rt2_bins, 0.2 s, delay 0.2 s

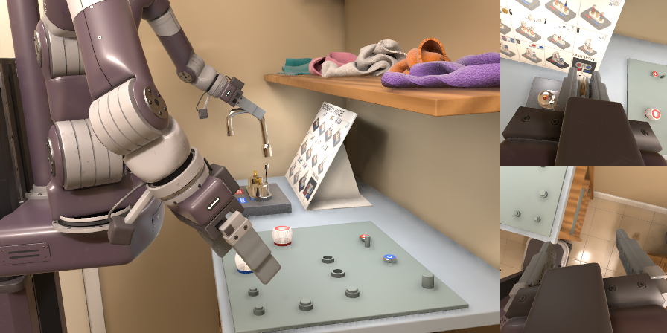R 276 -393 187, 50 23 -83, 43 -90 1, 94. L 407 409 277, 80 2 -60, 2 -100 0, 21. Base. Camera 230 -970 423, 10 97 -21, 99 -12 -6

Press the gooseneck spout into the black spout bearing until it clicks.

0 128 128 128 128 128 128 0 127 132 111 127 131 125 224 128 128 128
